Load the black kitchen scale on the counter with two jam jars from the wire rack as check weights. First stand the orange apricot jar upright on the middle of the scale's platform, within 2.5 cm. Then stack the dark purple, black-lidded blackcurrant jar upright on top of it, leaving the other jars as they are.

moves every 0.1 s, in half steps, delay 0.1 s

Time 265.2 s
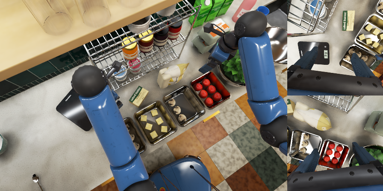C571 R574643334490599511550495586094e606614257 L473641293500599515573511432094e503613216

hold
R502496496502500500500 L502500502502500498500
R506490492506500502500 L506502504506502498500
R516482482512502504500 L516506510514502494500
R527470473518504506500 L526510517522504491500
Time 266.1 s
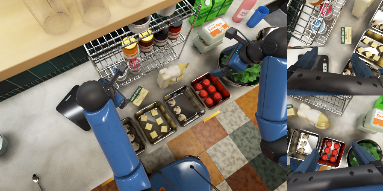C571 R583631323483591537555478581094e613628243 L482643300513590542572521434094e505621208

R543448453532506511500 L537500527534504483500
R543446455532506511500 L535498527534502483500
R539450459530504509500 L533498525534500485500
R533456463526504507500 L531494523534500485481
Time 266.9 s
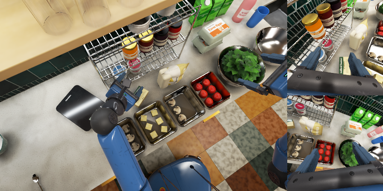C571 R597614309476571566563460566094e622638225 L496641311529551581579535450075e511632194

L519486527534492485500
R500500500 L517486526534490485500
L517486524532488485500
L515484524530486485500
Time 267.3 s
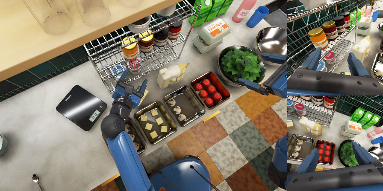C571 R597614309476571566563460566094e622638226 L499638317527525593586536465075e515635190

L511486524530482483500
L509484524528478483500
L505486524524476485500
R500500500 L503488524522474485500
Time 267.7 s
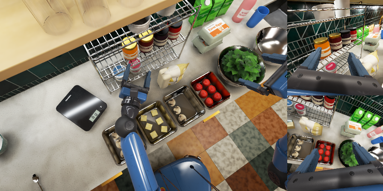C571 R597614309476571566563460566094e622638226 L501635323514502599594530486075e518636189

L501490526518470483500
L497492526512468482500
L497496520506474486500
L498502512500482490500
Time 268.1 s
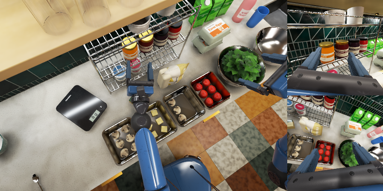C571 R597614309476571566563460566094e622638226 L501634328492492599598519509075e522635191

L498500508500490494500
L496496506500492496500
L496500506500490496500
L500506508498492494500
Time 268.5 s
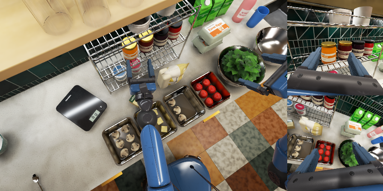C571 R597614309476571566563460566094e622638226 L500634330484493598597515517075e523634193

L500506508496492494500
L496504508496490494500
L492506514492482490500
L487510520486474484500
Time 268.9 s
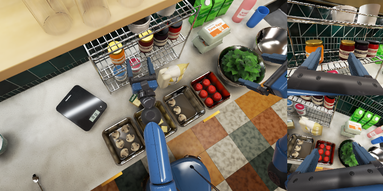C571 R597614309476571566563460566094e622638226 L499635332475497597596510525075e524633196

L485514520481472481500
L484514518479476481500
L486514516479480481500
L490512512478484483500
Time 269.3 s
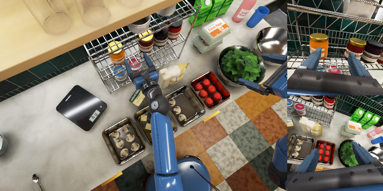C571 R597614309476571566563460566094e622638226 L496638336458516590591502542075e526629204

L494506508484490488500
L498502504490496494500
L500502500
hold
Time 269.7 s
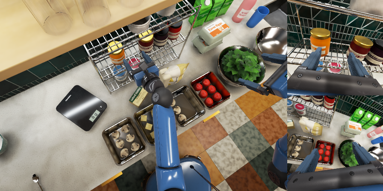C571 R597614309476571566563460566094e622638226 L495640337456526586589500546075e526626207

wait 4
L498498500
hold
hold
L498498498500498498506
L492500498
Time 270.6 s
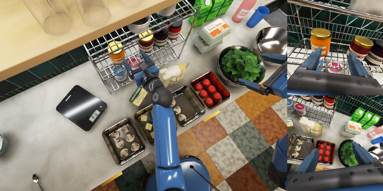C571 R597614309476571566563460566094e622638226 L495639337456526586589500546075e526626207

L480502499
L460506497500498500500
L444508496500496500500
L440508502
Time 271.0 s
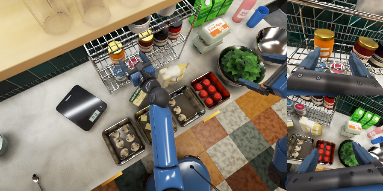C571 R597614309476571566563460566094e622638226 L489640337454526585588500548081e523626207

L448504513500498500500
L459502525
L473500535
L483500532
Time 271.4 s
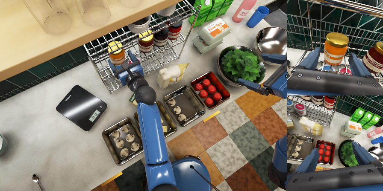C571 R597614309476571566563460566094e622638226 L478641341453526584587500549081e519620214

L489500524
L494498514
L496498506
hold
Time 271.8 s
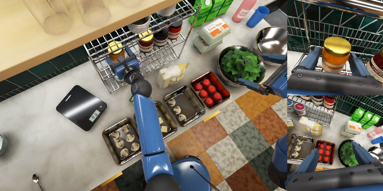C571 R597614309476571566563460566094e622638226 L476641345453526584587500549081e518616218

L498500500
L500500500500500500460
L500500500500500500460
L502500500500500500460
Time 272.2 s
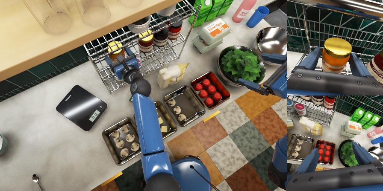C571 R597614309476571566563460566094e622638225 L475641346453526584587500549075e518616218

L500500500500500500460
L500500498500500500490
L500500498500500500490
L500498500500500500490
L500488498
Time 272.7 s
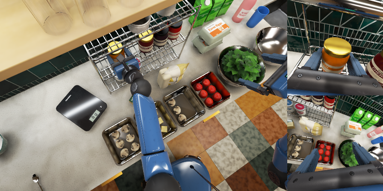C571 R597614309476571566563460566094e622638226 L475641345453526584587500549067e518616218

L502476496
L504456494
L506442490
L506446490
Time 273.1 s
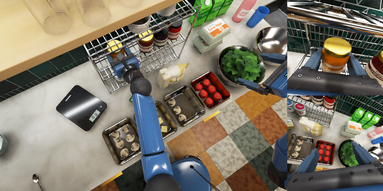C571 R597614310476571566563460567094e622638226 L476636345453527584587500549067e518618216

L506462492
hold
L500492498
L500496500
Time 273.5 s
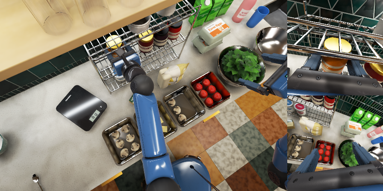C571 R597614309476571566563460566094e622638226 L477630343453527584587500549067e519619215

hold
L502494496
L506494486
L515496472
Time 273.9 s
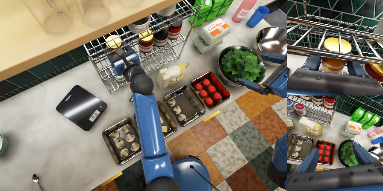C571 R597614309476571566563460566094e622638226 L477630343453526584587500549067e519620214

L527496451
L536496429502498502500
L533494409502494502500
L519494396502490500500
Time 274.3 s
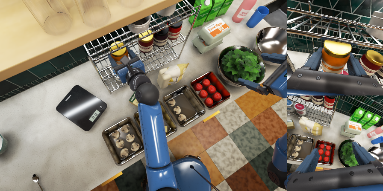C571 R597614309476571566563460567094e622638226 L483630332452526584587500550067e523630202

L485496400502480500500
L452498411500472502500
L440498432500472502500
L443498454500478500500
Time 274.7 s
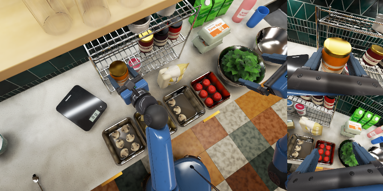C571 R597614309476571566563460566094e622638226 L478630311440526575578500562067e525636190

L453498471502482500500
L457498477502482500500
L441500472500478502500
L417502468500472502500
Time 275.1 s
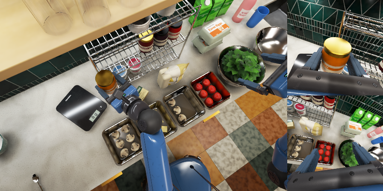C571 R597614309476571566563460566094e622638226 L467630305430526566568500573067e523636190

L399508469500466500500
L391516477500464500500
L388520487502466500500
L392524495500468500500
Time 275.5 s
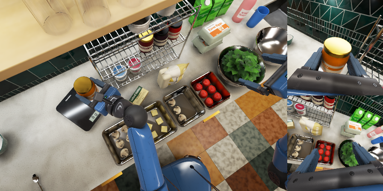C571 R597614309476571566563460566094e622638225 L445633299415526546548500588067e516631197

L404524503500472500500
L418522506500478500500
L442514504500484500500
L468506503500490502500
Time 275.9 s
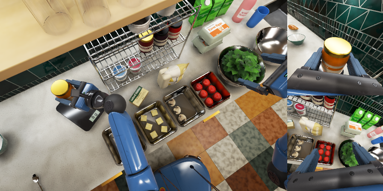C571 R597614309476571566563460566094e622638226 L424639299408526529530500595067e508622209

L488500500
hold
L502496498
hold
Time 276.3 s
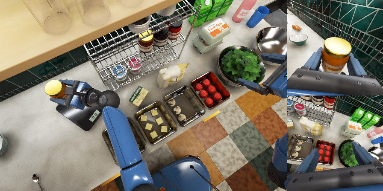C571 R597614309476571566563460566094e622638226 L421640300407526526527500596067e507620210

hold
R500506498e500508500 L502504500e500508500
R502518498e500520500 L502516500e500520500
R502532498e500534500 L502528498e500534500
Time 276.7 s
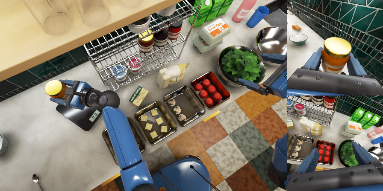C571 R597615309476571566563460566094e622640225 L421642300407526526527500596067e506622211

R502544500e500542496 L502538498e500540500
R502552500e502546490 L502550498e500542500
R502546498e500544494 L502546500e500540500
R500540498e500542500 L502538500e500540500
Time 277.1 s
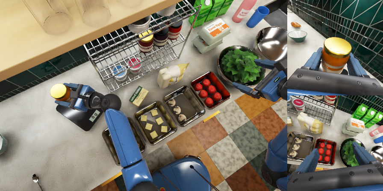C571 R597626309476571566563460566094e623649224 L421652300407526526527500596067e506631211

R500540498e500542500 L502536498e500542500
R502540498e500542500 L502536498e500542500
R502538498e500540502 L502534498e500542500
R502538498e500540500 L502536498e500542500
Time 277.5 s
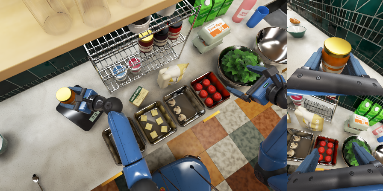C571 R597635309476571566563460566094e623658224 L421661300407526526527500596067e506640211

R502540498e500540500 L502538498e500542500
R502540498e500540500 L500536498e500542500
R502538498e500540500 L500534498e500540500
R500532498e498538504 L502530498e500540500
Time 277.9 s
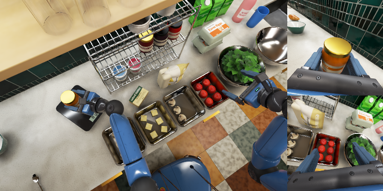C571 R597644309476571566563460566094e623667224 L421670300407526526527500596067e506649211

R500522498e496532514 L502520500e500538500
hold
hold
hold
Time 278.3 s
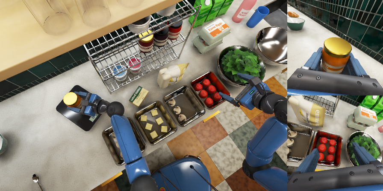C571 R597648309476571566563460566094e622671226 L421674300407526526527500596067e506653211

L502498496
R502500498
L502498498
L502506500
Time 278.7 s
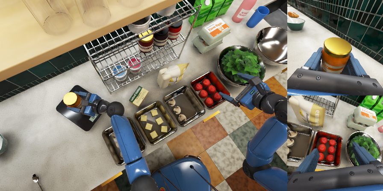C571 R597648309476571566563460566094e622671226 L421674300407526526527500596067e506653211

L502514500
L502518498
L502518498
L502514498
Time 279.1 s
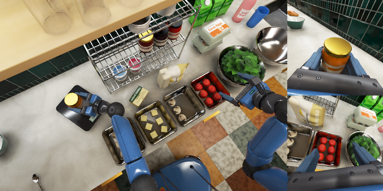C571 R597648309476571566563460566094e622671226 L421678300407526526527500596067e506653211

L500508498
hold
L502502498
hold
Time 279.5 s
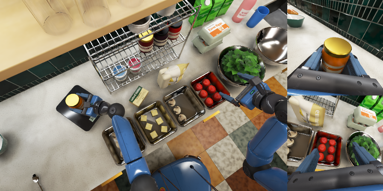C571 R597648309476571566563460566094e622671225 L421679300407526526527500596067e506653211

hold
L500504500500500500515
hold
hold
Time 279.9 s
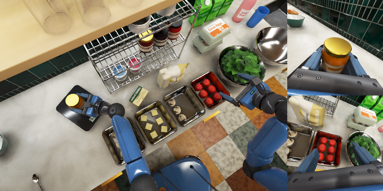C571 R597648309476571566563460566094e622671225 L421679300407526526527500596067e506652211

hold
hold
hold
L506494496
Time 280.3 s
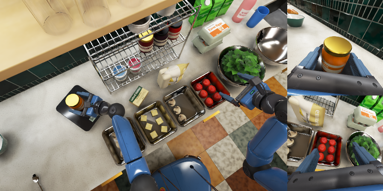C571 R597648309476571566563460566094e622671225 L421680300407526526527500596082e506653211

L516488494
L532480491
L552470485
L567456476498500500500
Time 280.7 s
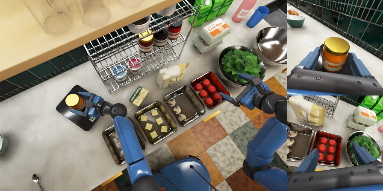C571 R597648309476571566563460566094e622671225 L426677298407526526527500596082e510657207

L575444468
L573434464500504500500
L571428464500508502500
L575432480500512502487
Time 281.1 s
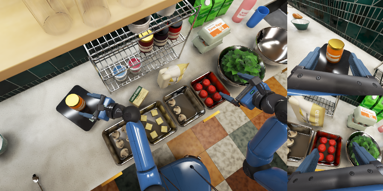C571 R597648309476571566563460566094e622671225 L442664292408526529530500595082e518665198

L584444508500516502500
L591454533502518504500
L595464545502520502500
L597470553500520500500
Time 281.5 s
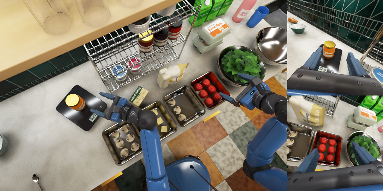C571 R597648309476571566563460566094e622671225 L461653295412524540541501591069e525666197

L595472555500520500500
L592474557502520500500
L592476559502522500500
L592478561500522500500
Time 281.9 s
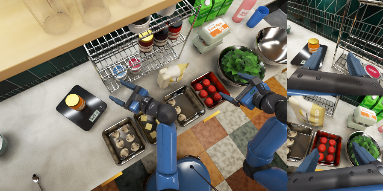C571 R597648309476571566563460566094e622671225 L482647307419524553555500584069e531663203

L592480561500522500500
L590482565500522500500
L588484568500524500500
L584486572502524500500
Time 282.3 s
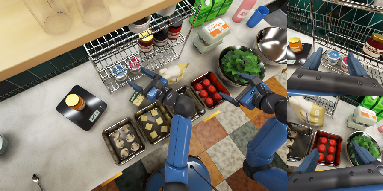C571 R597648309476571566563460566094e622671225 L502643321429524566568500573069e537658210

L580490576500524500500
L574492582498524498500
L570494590498524498500
L560496588500524498500
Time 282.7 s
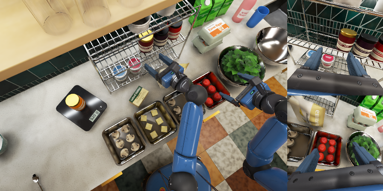C571 R597648309476571566563460566094e622671225 L519641339441524577580500560069e541648220

L552496581500524498500
L538498563498520498500
L525500541498514500500
L511500520
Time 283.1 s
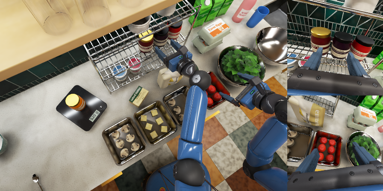C571 R597648309476571566563460566094e622671225 L529640355454526585588500548069e543638228

L504500508
L502498502500502498500
hold
L498500498500500500500
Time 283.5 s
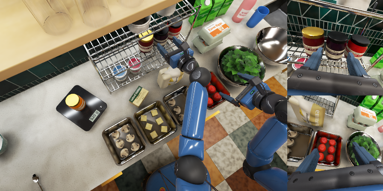C571 R597648309476571566563460566094e622671225 L530640357456526586589500546069e543637229

L496504504500502500500
L492506514500504500500
L487508524500504500500
R500500500 L483506536500504500500
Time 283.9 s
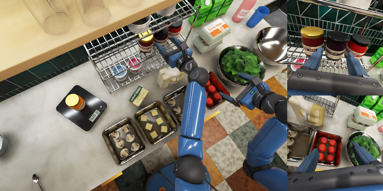C571 R597648309476571566563460566094e622671225 L529641359457526587590500544069e542634230

L483502538
L487500532
L489500524
L489498520
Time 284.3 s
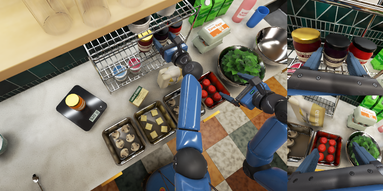C571 R597648309476571566563460566094e622671225 L526642367458526587590500543069e540623236

L492498516
L494498510
L496500506
hold
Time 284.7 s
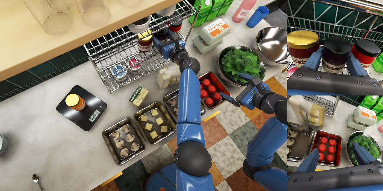C571 R597648309476571566563460566094e622671225 L524642369459526587590500543069e540616240

hold
hold
L502500498500500500460
L502500498500500500460
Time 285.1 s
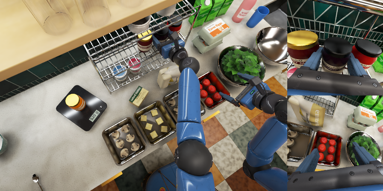C571 R597648309476571566563460566094e622671225 L524642370459526587590500543069e540615240

L500500500500500500460
L500498500500500500490
L500494500500500500490
L500484500500500500490
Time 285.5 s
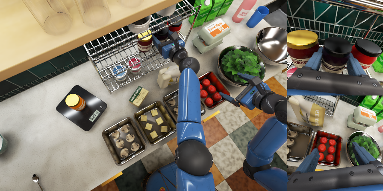C571 R597648309476571566563460566094e622671225 L524642370459526587590500543065e540616240

L500466498
L502446494
L504442492
L504454494
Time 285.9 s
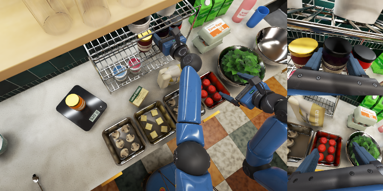C571 R597648309476571566563460566094e622671225 L524634369459527587590500543065e540619238

L502472496
hold
hold
L500496498
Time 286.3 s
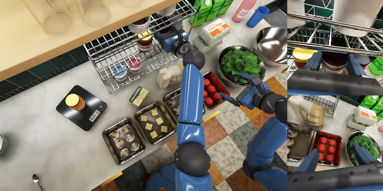C571 R597648309476571566563460566094e622671225 L525631369459526587590500543065e540619238

hold
hold
hold
hold
